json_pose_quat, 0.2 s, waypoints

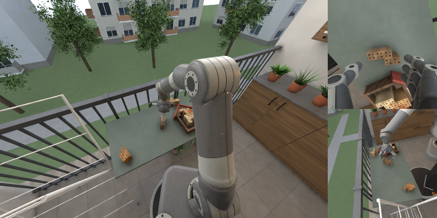R 521 247 119, 0 0 -100, 100 8 0, 111, tips 0 -68 176, 30 66 178, 0 66 178, -30 66 178. Base. Camera 16 169 806, 64 10 -76, 16 -99 0
{"arm": {"position": [0.521, 0.247, 0.119], "rotation": [0.001, 0.679, 0.735, -0.002], "gripper": 0.111, "thumb": [0.000, -0.068, 0.176], "index": [0.030, 0.066, 0.178], "middle": [0.000, 0.066, 0.178], "ring": [-0.030, 0.066, 0.178]}, "base": [0.000, 0.000, 0.000]}

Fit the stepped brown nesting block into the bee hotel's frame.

{"arm": {"position": [0.516, 0.266, 0.109], "rotation": [0.001, 0.615, 0.788, -0.002], "index": [0.030, 0.066, 0.179], "middle": [0.000, 0.067, 0.178], "ring": [-0.030, 0.067, 0.178]}}
